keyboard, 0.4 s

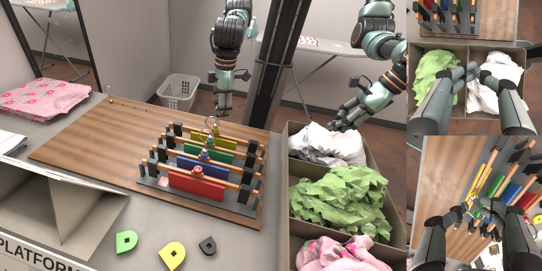R 76 380 581, 0 100 0, 22 0 -97, 20, tips 0 -19 146, 12 18 146, -12 18 147. L 407 350 493, -40 91 12, 29 1 96, 0, tips 0 6 144, 12 -3 146, -12 -3 146. Base. Camera 1397, 4 64 76, 100 -6 0

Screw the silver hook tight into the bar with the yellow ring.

R> a1 s5 e46 x1
